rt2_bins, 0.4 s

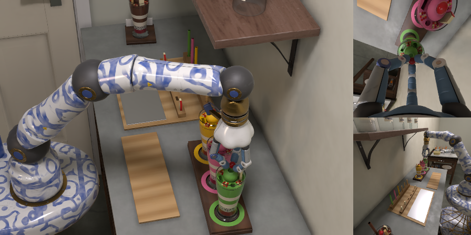R 545 -241 1046, 4 2 -100, 100 -7 4, 12, tips 0 -14 146, 12 7 146, -13 7 146. Base. Camera 207 -1151 2053, 16 73 -67, 98 -21 0

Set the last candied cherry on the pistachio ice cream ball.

0 128 128 124 129 130 128 255 128 128 128 128 128 128 128 128 128 128 128 128
